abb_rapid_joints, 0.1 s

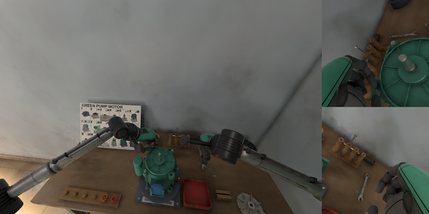R joints 43 50 -59 133 27 -93 71, 398 -124 263, 0 -1 -100, 100 -9 0, 12, tips 17 28 106, 17 66 108, 6 43 74, -10 40 66, -21 39 60. L joints 29 45 -41 115 50 -65 3, 437 100 214, 1 -1 -100, -71 71 -1, 5, tips 17 -33 106, 20 -61 108, 6 -44 70, -9 -41 62, -22 -41 56. Torso joints 376. Base. Camera 97 9 693, 82 9 -57, 11 -99 0
T_ROB_R: MoveAbsJ [43.4,49.7,-59.0,133.1,26.7,-92.9,71.5], vmax, fine, tool0;
T_ROB_R: g_MoveTo 12.1;
T_ROB_R: Set_thumb [17.1,27.6,106.5];
T_ROB_R: Set_index [17.3,66.2,107.6];
T_ROB_R: Set_middle [6.3,43.2,74.2];
T_ROB_R: Set_ring [-10.1,40.1,65.9];
T_ROB_R: Set_little [-21.0,39.4,59.6];
T_ROB_L: MoveAbsJ [29.0,44.7,-41.5,115.5,50.4,-64.9,3.4], vmax, fine, tool0;
T_ROB_L: g_MoveTo 4.9;
T_ROB_L: Set_thumb [16.7,-33.0,105.7];
T_ROB_L: Set_index [20.0,-61.4,108.4];
T_ROB_L: Set_middle [6.5,-44.5,70.2];
T_ROB_L: Set_ring [-9.4,-41.1,62.1];
T_ROB_L: Set_little [-21.6,-40.9,56.2];
Set_torso [376.2];
Set_base [0.0,0.0,0.0];

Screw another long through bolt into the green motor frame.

T_ROB_R: g_MoveTo 12.3;
T_ROB_R: Set_thumb [16.5,27.9,106.4];
T_ROB_R: Set_index [17.0,66.3,108.0];
T_ROB_R: Set_middle [6.3,43.3,74.4];
T_ROB_R: Set_little [-20.7,39.5,59.7];
T_ROB_L: g_MoveTo 0.0;
T_ROB_L: Set_thumb [18.9,-39.2,103.7];
T_ROB_L: Set_index [18.8,-54.3,106.4];
T_ROB_L: Set_middle [6.5,-44.5,70.3];
T_ROB_L: Set_ring [-9.4,-41.1,61.3];
T_ROB_L: Set_little [-21.5,-40.9,56.3];
Set_base [-0.1,0.1,0.0];
